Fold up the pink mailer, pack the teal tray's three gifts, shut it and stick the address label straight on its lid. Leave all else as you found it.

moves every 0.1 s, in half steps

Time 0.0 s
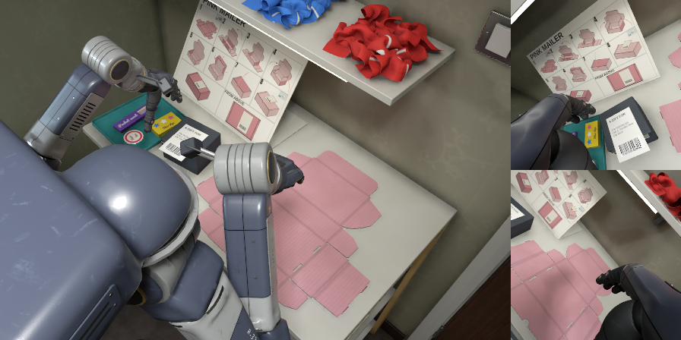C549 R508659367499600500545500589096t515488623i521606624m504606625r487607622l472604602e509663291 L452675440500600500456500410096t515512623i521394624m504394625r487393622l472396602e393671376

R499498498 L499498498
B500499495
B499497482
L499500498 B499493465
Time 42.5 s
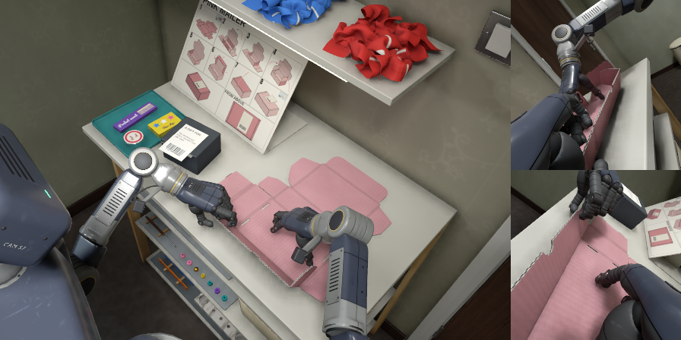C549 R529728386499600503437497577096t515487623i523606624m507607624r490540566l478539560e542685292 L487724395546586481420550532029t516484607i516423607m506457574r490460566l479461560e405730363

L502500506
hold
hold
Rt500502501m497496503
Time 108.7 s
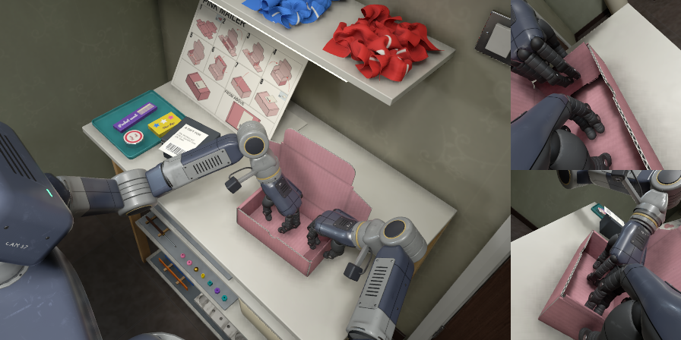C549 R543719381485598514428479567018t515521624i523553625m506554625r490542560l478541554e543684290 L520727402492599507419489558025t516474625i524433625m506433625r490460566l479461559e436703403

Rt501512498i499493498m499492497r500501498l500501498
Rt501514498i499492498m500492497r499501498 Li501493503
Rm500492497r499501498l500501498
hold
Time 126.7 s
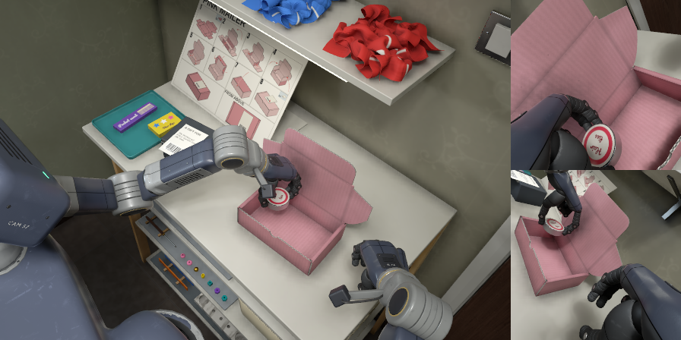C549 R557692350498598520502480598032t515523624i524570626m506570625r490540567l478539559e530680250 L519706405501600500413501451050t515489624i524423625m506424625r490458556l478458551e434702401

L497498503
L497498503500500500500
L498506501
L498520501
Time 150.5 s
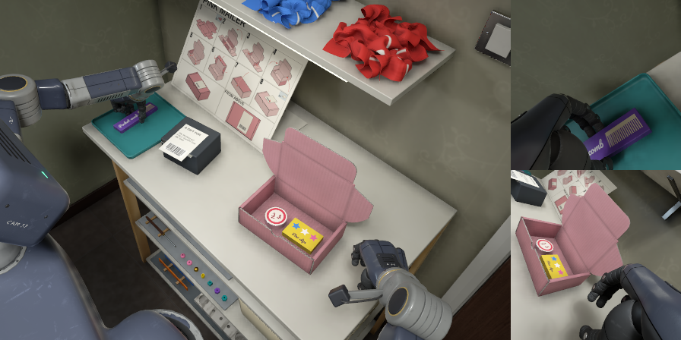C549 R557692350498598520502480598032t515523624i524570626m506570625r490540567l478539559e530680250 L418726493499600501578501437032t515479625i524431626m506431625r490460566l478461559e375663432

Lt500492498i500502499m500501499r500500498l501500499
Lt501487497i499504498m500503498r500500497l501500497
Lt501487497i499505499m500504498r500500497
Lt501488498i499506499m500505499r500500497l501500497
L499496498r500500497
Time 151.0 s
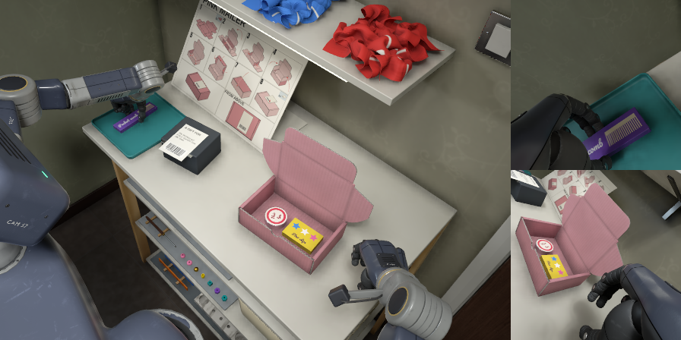C549 R557692350498598520502480598032t515523624i524570626m506570625r490540567l478539559e530680250 L418727493499600501578501437031t515477624i524430625m506430625r490460563l479461556e375663432

L499490498r500500497l501500498
L499482498t501489498r500500497l500500498
L500472497
L502452496r500499497l500499498
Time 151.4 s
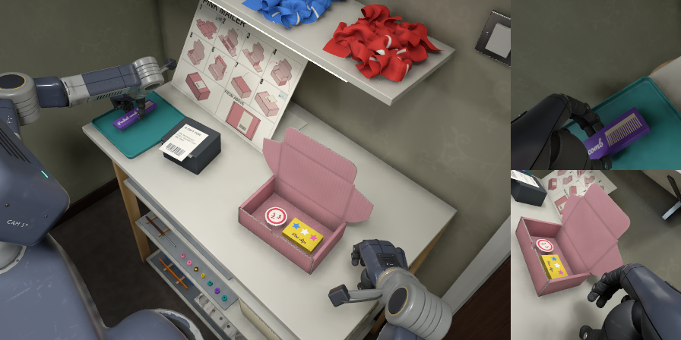C549 R557692350498598520502480598032t515523624i524570626m506570625r490540567l478539559e530680250 L418723493499600501577501437031t515477624i524430626m507430625r490460560l479461554e374661432

L503430495
L509418489e503458503
L516418481500504500500m499506498r499499498l500499499e503454500
L533432464500514500500e506462500
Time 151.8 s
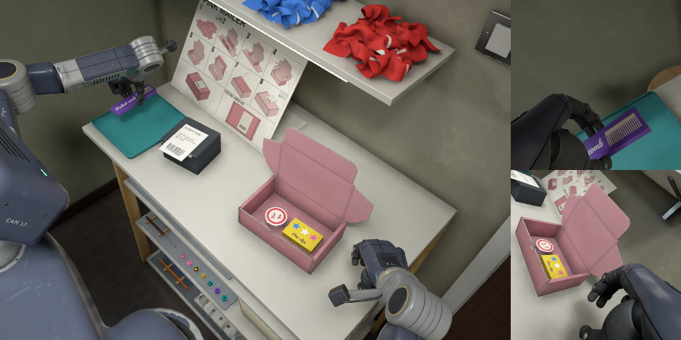C549 R557692350498598520502480598032t515523624i524570626m506570625r490540567l478539559e530680250 L420706491500600501577501436031t515477624i524430626m506430625r490459557l479460552e374653432

L554454443500526500500e506478500
L573472425500536500500r500498499l500499499e513488502
L584488410500542500500e520494504
L588494403500544500500e525494505
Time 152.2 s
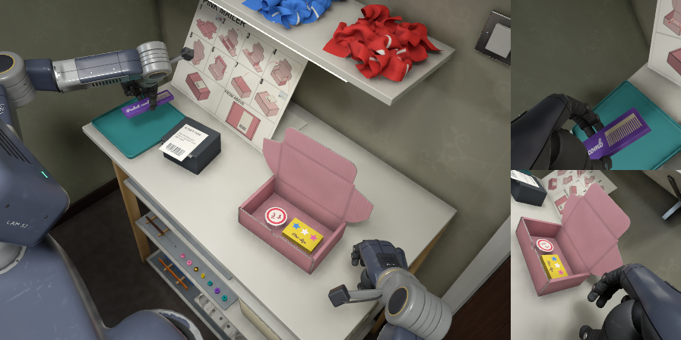C549 R557692350498598520502480598032t515523624i524570626m506570625r490540567l478539559e530680250 L436700475499600501558502418031t515477624i523431625m506431625r490457556l478458551e376649432

L590494405499546498500e535498507
L590496405497546500500e543500508
L590496405498544501500e556496507
L590496405500544500500e562496505
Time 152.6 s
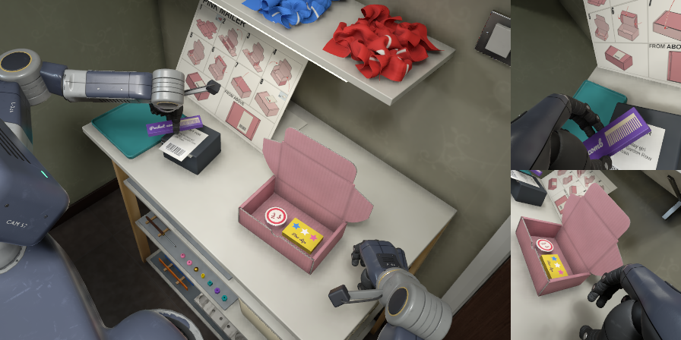C549 R557692350498598520502480598032t515523624i524570626m506570625r490540567l478539559e530680250 L456699454499600501526501404031t515477624i523431625m506431625r490457556l478458551e385648434

L590494405499546498500e565500502
L590494405499546498500e568500500
L590494405499546498500e574496494
L591496409500544500500e580496489
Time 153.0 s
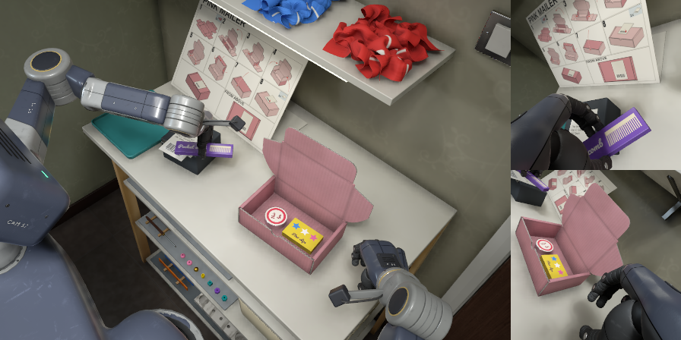C549 R557692350498598520502480598032t515523624i524570626m506570625r490540567l478539559e530680250 L477698433500600501491501400031t515477624i523431625m506431625r490457556l478458551e401647434

L595498414500542500500e584498484
L600500420499540498500e588506477
L605502426499538498500e590510470
L609506430499536498500e589508463
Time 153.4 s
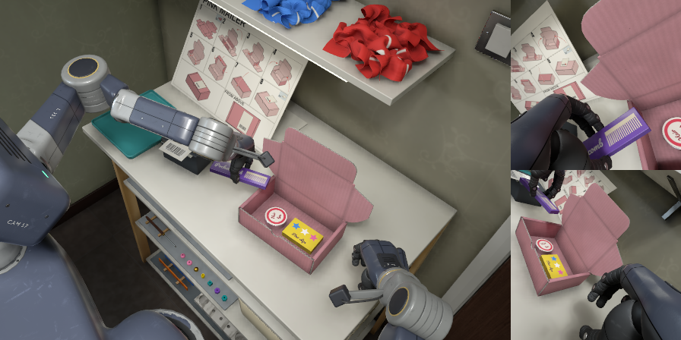C549 R557692350498598520502480598032t515523624i524570626m506570625r490540567l478539559e530680250 L500698415500600501461501408031t515477624i523431625m506431625r490457556l478458551e421648429

L609508433499534498500e583504458
L600512438500532497500
L589520447500528497500
L565528465500520497500
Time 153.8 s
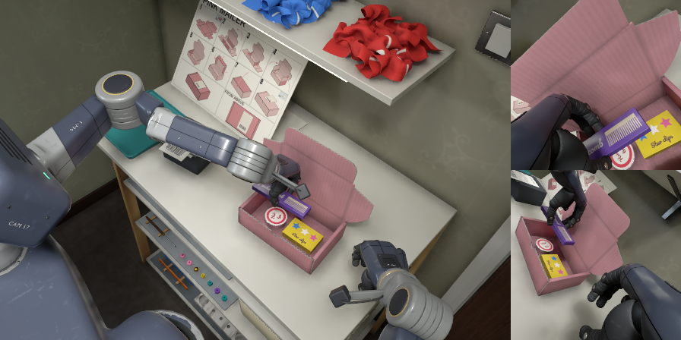C549 R557692349498598520502480598032t515523624i524570626m506570625r490540567l478539559e530680250 L523701401500600500439500421031t515477624i523431625m506431625r490457556l478458551e438650419

L535530486502512499500
L513522497
hold
L498500501499500498500
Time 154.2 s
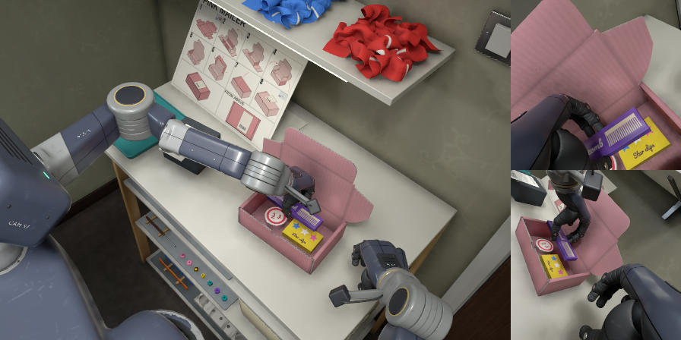C549 R557692350498598520502480598032t515523624i524570626m506570625r490540567l478539559e530680250 L529706399500600501435501424031t515477624i523431625m506431625r490457556l478458551e442654416

hold
hold
hold
hold
L493500501
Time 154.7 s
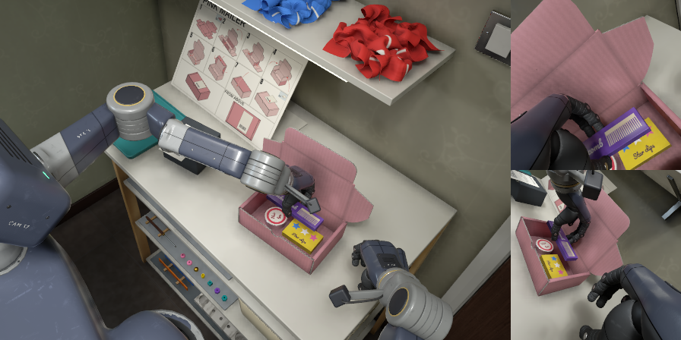C549 R557692349498598520502480598032t515523624i524570626m506570625r490540567l478539559e530680250 L529706399500600501435501424031t515477624i523431625m506431625r490457556l478458551e441654417

hold
hold
hold
L500510500e503500497
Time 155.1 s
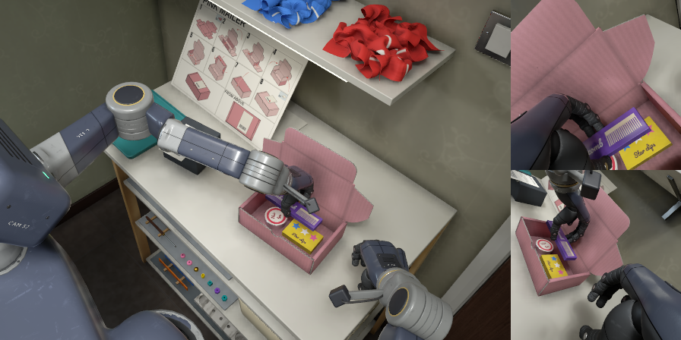C549 R557692349498598520502480598032t515523624i524570626m506570625r490540567l478539559e530680250 L528706399500600501435501424031t515477624i523431625m506431625r490457556l478458551e441654417

L501524502500498500500e505506496
L501542502e507518496
L500554503
L500552503
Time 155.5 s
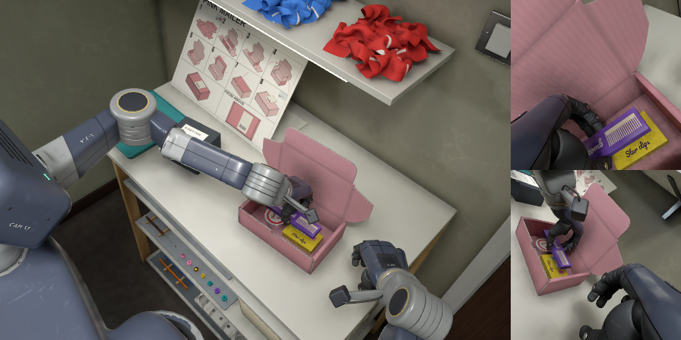C549 R557692349498598520502480598032t515523624i524570626m506570625r490540567l478539559e531680250 L529717400500600501436500424031t515477624i523431625m506431625r490457556l478458551e442657416

L498542501
L496528498
L497514500
L497504500
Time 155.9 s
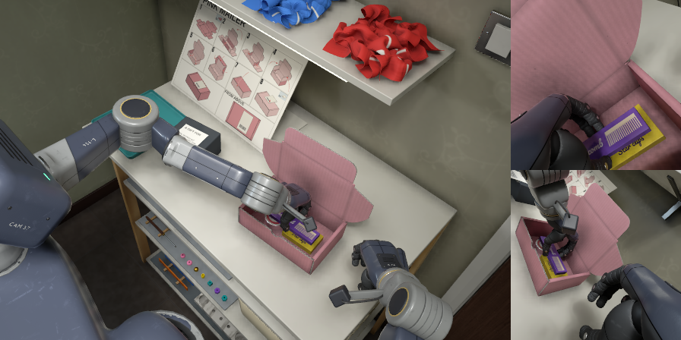C549 R557692349498598520502480598032t515523624i524570626m506570625r490540567l478539559e531680250 L529722400500600501436501424031t515477624i523431625m506431625r490457556l478458551e442661416

hold
hold
Lt500492499i500505499m500504499
Lt500497500i500502500m500501500
Lt500501500i500499500m500499500
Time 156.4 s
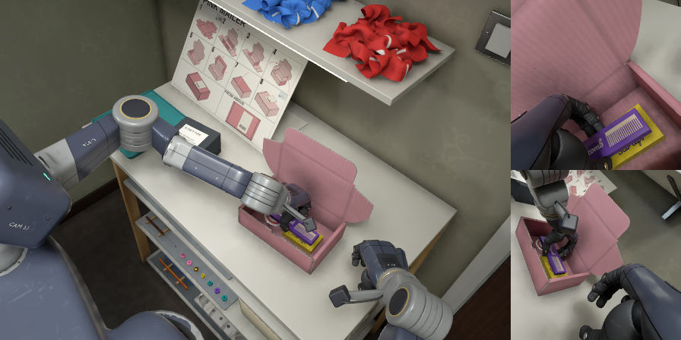C549 R557692349498598520502480598032t515523624i524570626m506570625r490540567l478539559e531680250 L529722400500600501436501424032t515478625i524430626m506430625r490457556l478458551e442661416

Lt500502500i500497500m500498500
Lt500503500i500496500m500497500
Lt500504500i500496500m500496500
Li500496500m500496500r500502504l500502504
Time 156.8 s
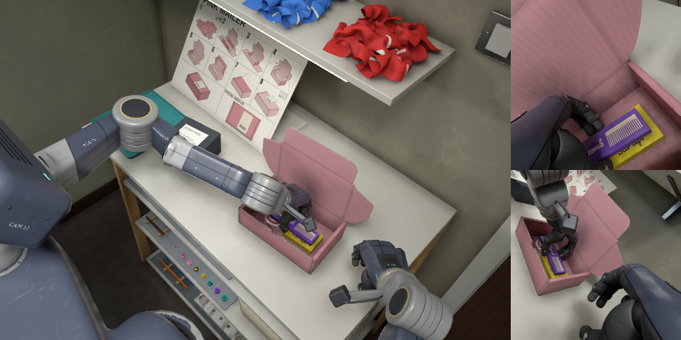C549 R557692349498598520502480598032t515523624i524570626m506570625r490540567l478539559e531680250 L529722400500600501436501424040t515482625i524426626m506426625r490457556l478458551e442661416

Lm500497500r500501504l500501503
Lr500502507l501502506
hold
Lr500500504l500500503
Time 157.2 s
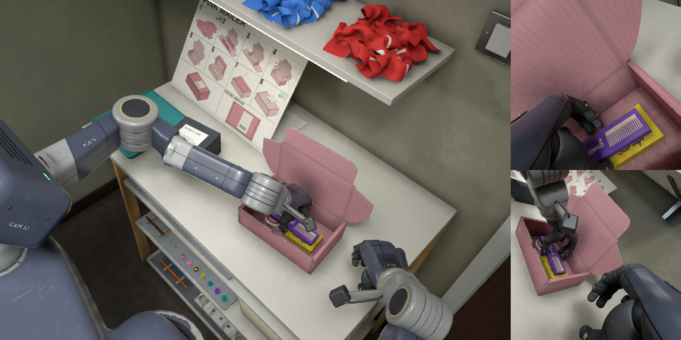C549 R557692349498598520502480598032t515523624i524570626m506570625r490540567l478539559e531680250 L529722400500600501436501424043t515483625i524424626m506424625r490460563l479461557e442661416

L497492500r500500502l500500502
L497482500r500500502l500500502
R500498503501504504500 L497466500
R505498506506512510500 L497454500e503470500
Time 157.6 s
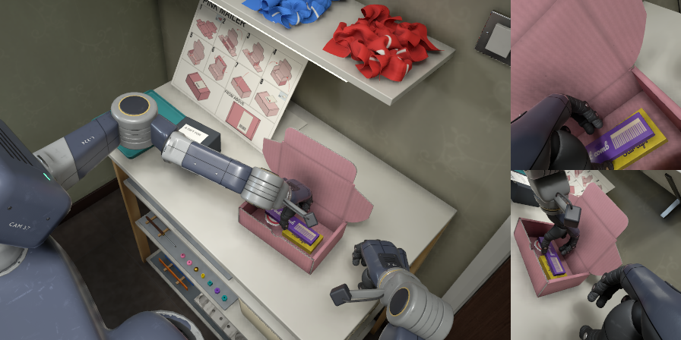C549 R557692350496598521505479598032t515523624i524570626m506570625r490540567l478539559e531680250 L529717400500600500436501424043t515483625i524424626m506424625r490459565l478461559e442660416

R510498512510520518500 L496444498r500500501
R514498517512526526500 L493436498500498497500
R515498521515530530500e494514508 L482430500498492491500
R517498520516532531500e491514505 L466430506495486485500
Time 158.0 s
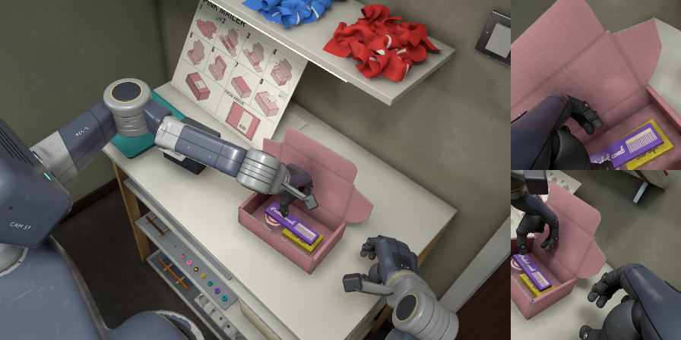C549 R561692354482593533530473591032t515523624i524570626m506570625r490540567l478539559e530684251 L527703399505600500439503421043t515483625i524424626m506424625r490460566l478461559e440652418

R514498520516532531500 L449452520492476475500
R515500521514532532500 L438476535487464464500
R517500523514532532500 L434488540485460461500
R515500521516534531500 L436490542486460459500
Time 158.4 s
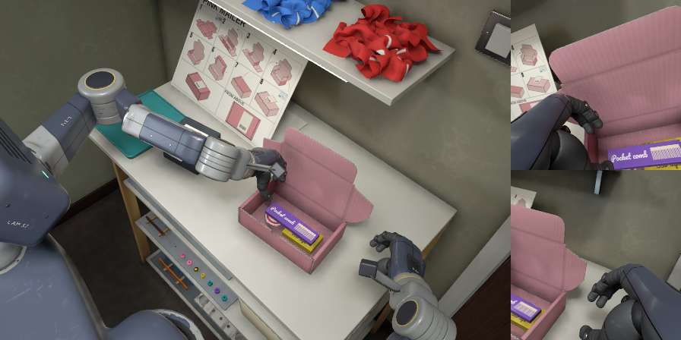C549 R564692360470582549558475577032t515523624i524570626m506570625r490540567l478539559e528688253 L515697407532595496464508407043t515483625i524424626m506424625r490460566l478461559e425654427

R516500518516534531500e491516502 L436490539486460459500e424532531
R516498518516532531500e494512502 L435490537486460459500e426534524
R514498520516532531500e495514504 L436492539486460459500e428542517
R513500521514532532500 L440492544486464459500e425546511
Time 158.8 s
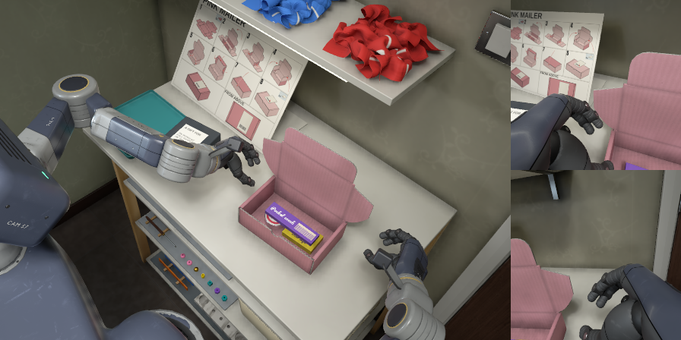C549 R568691365466567567581484557032t515523624i524570626m506570625r490540567l478539559e526691253 L502694416561579501496505400043t515483625i524424626m506424625r490460566l478461559e408662433

R514500522514532532500 L456488553487482461500e404546508
R515498524516530531500 L476480565489502459500e387542500
R519488534518518527500 L494476576490520461500e377540489
R523478546519506523500 L508472583493534461500e388532480
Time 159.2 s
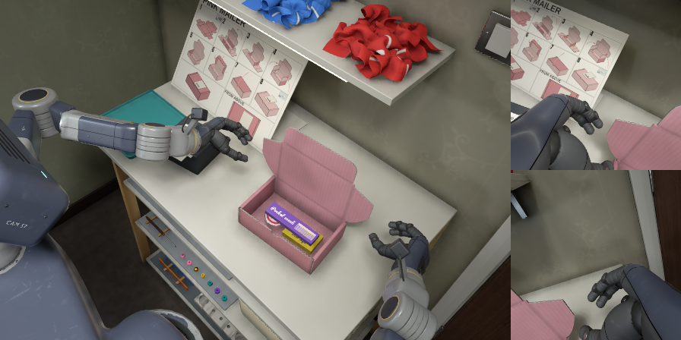C549 R572689372466549580591497541032t515523624i524570626m506570625r490540567l478539559e527694257 L499689431582557491490497400043t515483625i524424626m506424625r490460566l478461559e385671432

R517478557518496518500 L519474578496536461500e421520481
R506484563518488511500 L526480562497534466500
R493494551512490505500 L530494529499522477500
R482504531 L531508497500510487500
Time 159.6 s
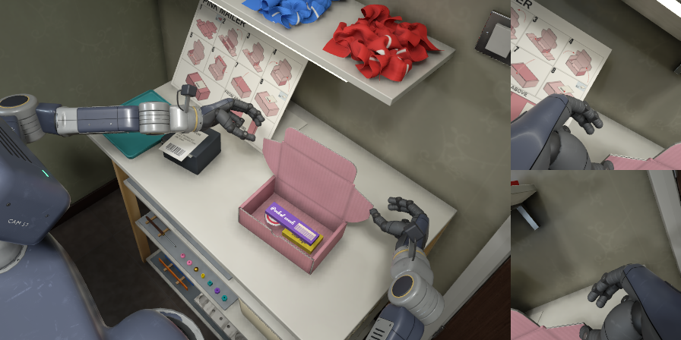C549 R573687384457538582589500546032t515523624i524570626m506570625r490540567l478539559e532695267 L504686441588539473471499404043t515483625i524424626m506424625r490460566l478461559e374674430

R485504513 L524508485
R491500502500498500500
L499500498
R499498498
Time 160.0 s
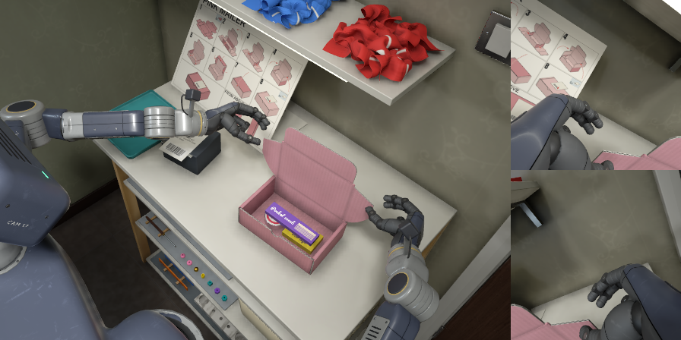C549 R571687386456538582588500547032t515523624i524570626m506570625r490540567l478539559e532696268 L507687439588537471469500405043t515483625i524424626m506424625r490460566l478461559e377678429

hold
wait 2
R500498497 L500498497
hold
hold
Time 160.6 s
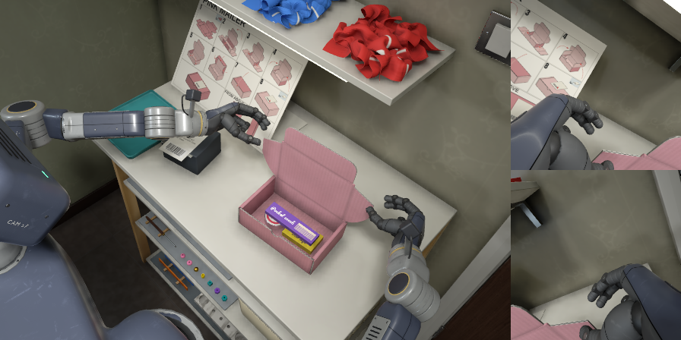C549 R572687385456538582588500547032t515523624i524570626m506570625r490540567l478539559e532696268 L508687439588537472469500405043t515483625i524424626m506424625r490460566l478461559e377678429

hold
R491502502t500505500i500495500m500496500 L502502493t500492500i500508500m500507500
R484504506 L505506488t500487500i500513500m500512500
R481506508i500494500m500496500 L510508484t500487500i500512500m500512500
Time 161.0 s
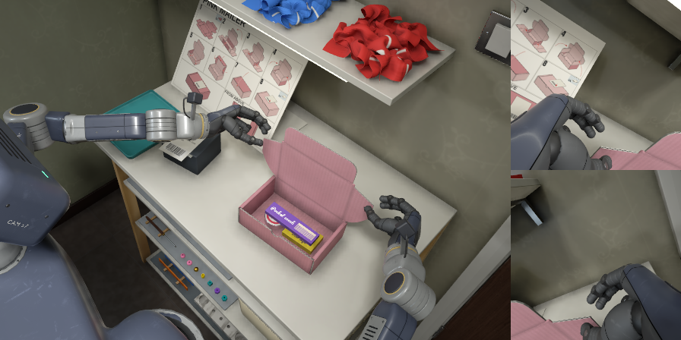C549 R570688386456538582588500547024t515527624i524566626m506567625r490540567l478539559e531696268 L509688437588537471469500405026t515474625i524433626m506433625r490460566l478461559e378680429

R479508513502500499500t500504500i500496500m500496500 L514508483t500496499i500503499m500502499
R480508514t499500500i500499500m500500501e500502503 L515508484t501492498i499504499m500504499r500500498l500500498
R482508513t500507498i500496499m500497499r500500498 L515508487t500500499i500502500m500501500r500501500l501500500
R485506510t500502500i500499500m500498500r500500499 L511506488t500496500i500504500m500504500r500500499
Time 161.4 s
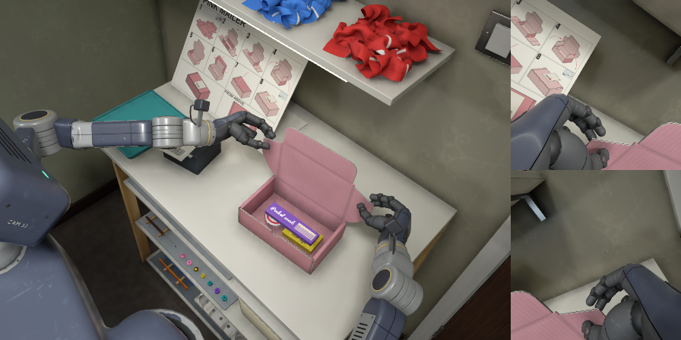C549 R566690389456538582588500547016t515532623i524562625m506564625r490540566l478539559e531697269 L513690434588537471469500405015t515468623i523438625m506437625r490460565l479461559e382684428

R487504509t500505499i500497499m500497499 L508504491t500494499i500504499m500504499r500500497l500500498e513504500
Rt501509497i499495498m500495498r500500497l501500498 L503502495t500500501i500499500m500501500r500500501l500500501e507498502
Rt500501500i500499500m500499500r500500501l501500500
Rt500503500i500498500m500498500r500500499l500500499 Li500498501r500500502l500500502
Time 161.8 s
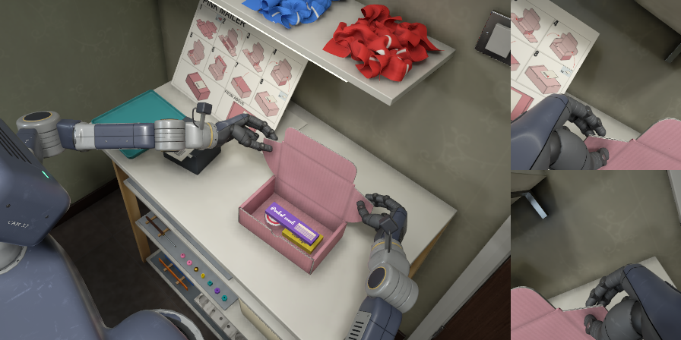C549 R565691390456538582588500547008t516536623i523559624m506560624r490540565l479539558e531698269 L514691433588537472469500405014t515467624i524438625m506439625r490460566l479461559e383684428

R499498498t500505499i500497500m500497500r500500497l500500498
Rt499499502i500498501m500498501r500500501l500500501 Lt500496500i500504500m500503500
Rt499499502i500498501m500497501 Lt500494500i500506500m500504501
Rt499500502i500497501m500497501 Li500506500
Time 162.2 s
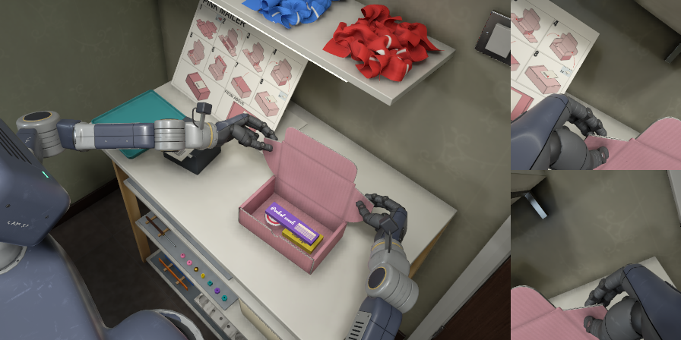C549 R565691390456538582588500547006t515536624i523557625m506558625r490540565l479539559e531698269 L514691433588537471469500405009t515465625i524441626m506441625r490460566l479461560e383684428

Rt500504500i500495500m500495500 Lt500495500i500506500m500505500
Rt500506500i500494500m500495500 Lt500495500i500506500m500506500
Rt501504499i500498499m500498499 Lt500497500i500505500m500506500
Rt501510496i499496497m500496497r500500498l500500499 Lt500496498i499502498m500502498
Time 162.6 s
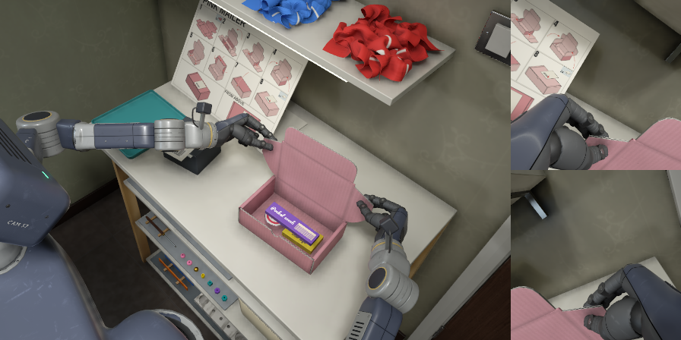C549 R565691390456538582588500547001t515538625i524553626m507555626r490540566l479539559e531698269 L513691433588537472469500405001t515462625i524447626m506445627r490460566l479461560e383684428

Rt502517493i498494496m499494496r500500497l501500497 Lt501489495i499504497m500504496r500500498l500500498
Rt502517493i498493497m499492496 Lt502482492i498506496m500506495r500500497l501500497
Ri498492497r500500497l501501497 Lt502482493i498507497r500500497
R497498497500502500500r500500497 L496498498500498500500t502484494i498508497r500500497l501499497
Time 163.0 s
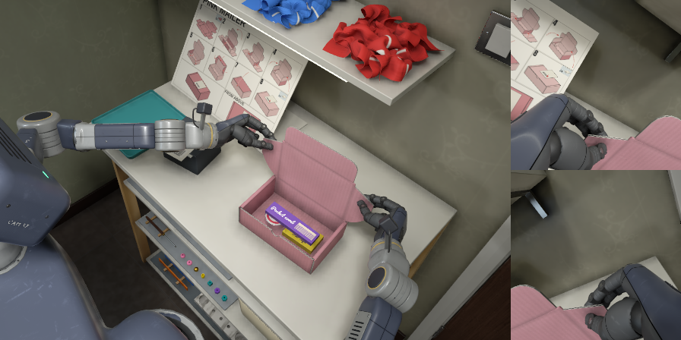C549 R565691390456538582588500547000t515540624i523553625m506555625r490540562l479540556e531698269 L514691433588537471469500405000t515459624i523447625m507445625r490460563l479461557e383684428

R492500491500510500500l500500498 L491500492500490500500m499508496r500500497
R483502483500520500500r500500497l500500498 L487500482500480500500r500500497l500500498
R472504479500528500500 L484502472500472500500r500500497l500500498
R465506480500534500500r500501497l500501498 L486504465500466500500
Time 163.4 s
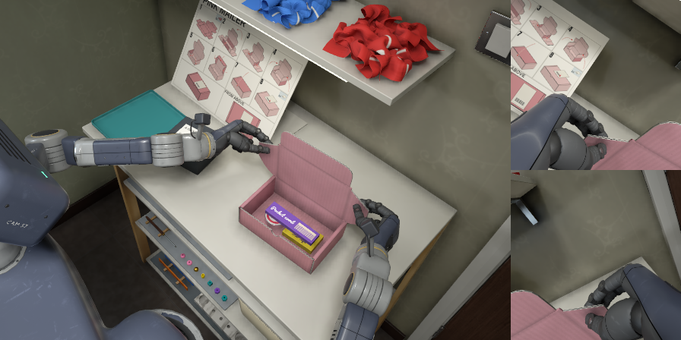C549 R561691387471538588595499531000t514541624i523553625m506556625r490540559l479540554e527701266 L511691429592538487486500401000t515459624i523448625m507444625r491460559l479460554e386693424

R457508484498534501500e445564516 L489506459500464500500r500499497l500499498e553548470
R454508489498534501500m499490495r500501498l500501498e436570533 L494508453500464500500e564536474
R451510495500536500500e430572547 L500510450500464500500e574528473
R449512499501536502500e428564554 L504512446499466498500t503487495m499511495r499499499l500499498e584522473
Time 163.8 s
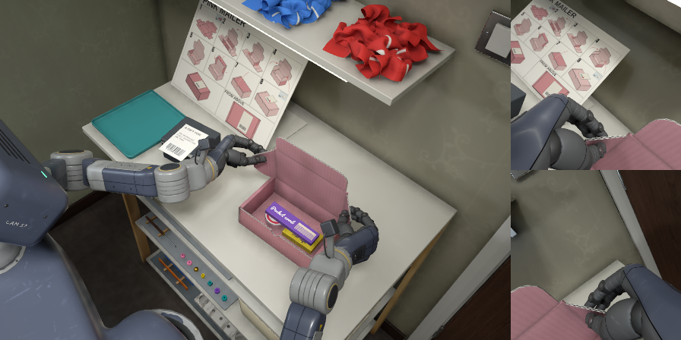C549 R554693384497538593600499503000t515541624i523554625m506555625r490541557l478541552e512716271 L509692422592537514515500401000t515458623i524446625m506444625r491459557l479459552e399702418

R450512503501534502500t502514495r499501499e436552557 L510514450499466498500e589512471
R453514506498534501500e447538555 L514514454500466500500e590508467
R457514508498532501500m500493497r500501499e461526549 L515516459498468501500m499507497r500498499e584512457
R460516508498526501500e474516541 L514516461498474501500e571516450
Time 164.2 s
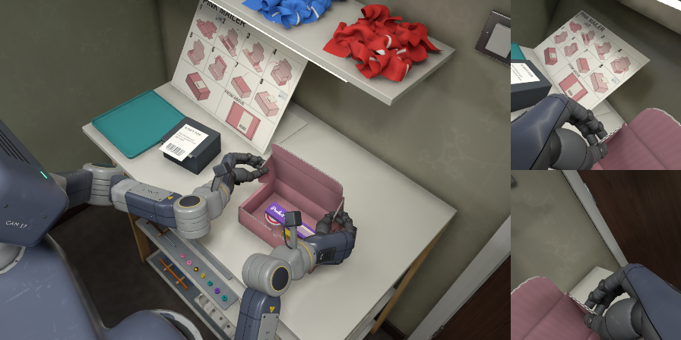C549 R548694383523537590597499476000t516540624i524556626m506555625r490542556l478541551e500725282 L510694415585536538541500409000t517460624i524445626m506445625r490458556l478458551e417705410

R467514507498514501500 L511516470500486503500e540516461
R474514506 L507516478e512516474
R477520504 L504518480e497518481
R476524500 L502524477e492522481
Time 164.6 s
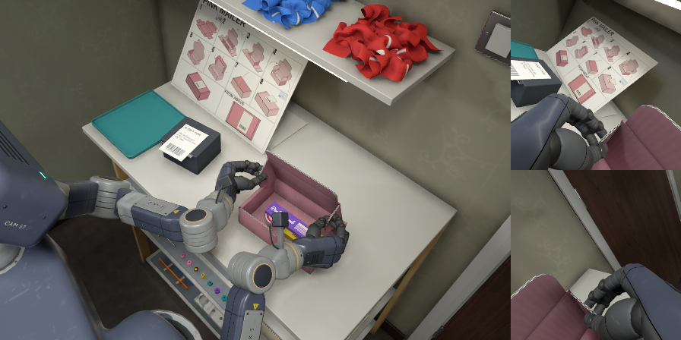C549 R545697381528536589595499470001t516540624i524557626m506555625r490542556l478541551e494727284 L508697412582536544547500412000t517460624i525443626m506445625r490457556l478458551e421709404

R477528498 L499526477e487522479
R479530497 L499528480e485522479
R480530498t499515494r499501500 L499530483t499485494m500506497e483524477
R484530500 L500528484e482526473
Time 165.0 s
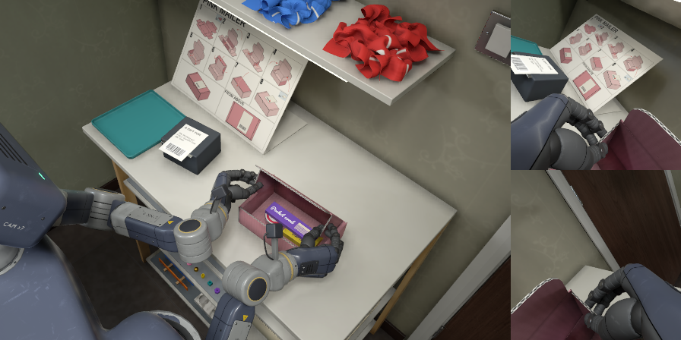C549 R543701379528537589595499470001t515540624i524557626m506555625r490543556l478541551e479730284 L506701410583536543546500411000t517460624i525443626m506445625r490457556l478458551e417714399

R487530500e361498550 L500530487e480526470
R487530498 L497532490e475524471
R486534496 L495534491
R492534497 L496534493
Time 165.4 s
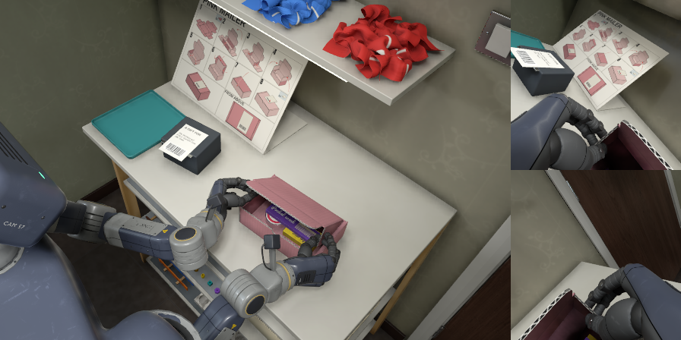C549 R542707377527537589596499471000t514540624i524556626m506555625r489543556l478541551e453728292 L504707408583536543546500411000t515460624i524444626m506445625r490457556l478458551e412720393

R493530498 L499528493
Rt502515494i497488495 L502516496
Li497512495
hold
hold
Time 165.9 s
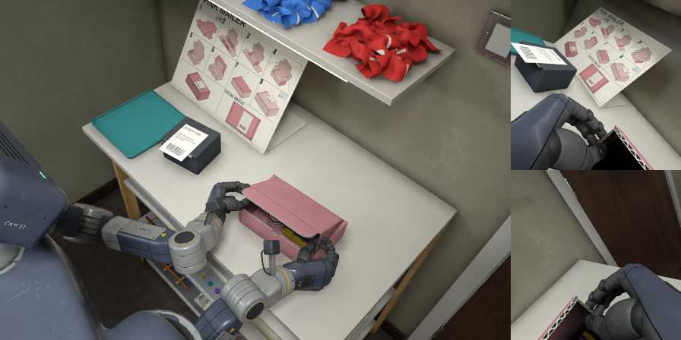C549 R542709376527537589596499471000t514539624i523555625m506554625r489543556l478541551e449727293 L504709408583536542546500411000t515461624i524445625m506446625r490457556l478458551e410721392

L503504497498502501500t500491497i499506498m500503499
L502502499t500499500i500501500m500501500
Lt500501500i500498500m500498500
L502500499500502500500t500502500i500497500m500497500
L499498498t500503500i500496500m500495500
L496496498500502503500t500507500i500493500m500493500r500501502l500501501
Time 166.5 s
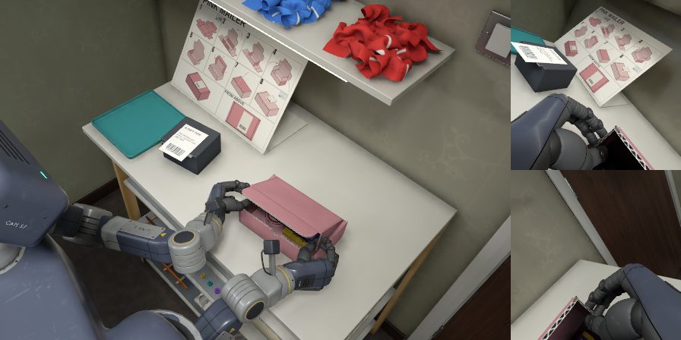C549 R542709376527537589596499471000t514539624i523554625m506554625r489543556l478541551e449727293 L503709408583537542545500411007t515464624i525441626m506442625r490457556l478458551e409721392

Rt503517494i498490496m499494497 L495494497500504503500t500512500i499488500m500489501r500502504l500501503
L492492491500504500500i499491500r500503505l501502506
L487488485500504500500m500494500r500501506
L480484483500506500500l500501502
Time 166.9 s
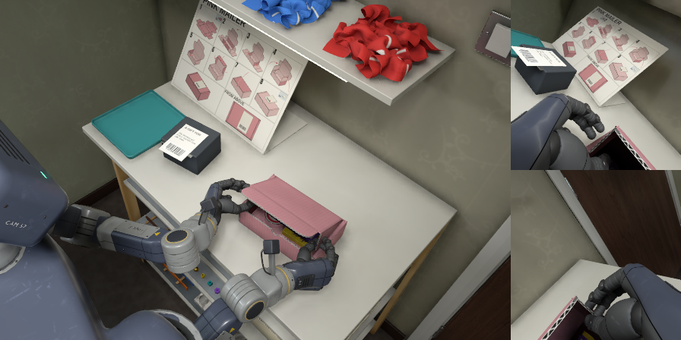C549 R542709376527537589596499472000t514539624i523554625m506553625r489543556l478541551e449727293 L501707406584538539542500409028t515475624i524431626m506432625r490460562l479461556e408722391

L471482488499512508500r500500504l500500502
L465476496500520516500r500500502e464504504
L453460503506528529500r500500502e463496518
L444446506515532542500l500500502e476486536
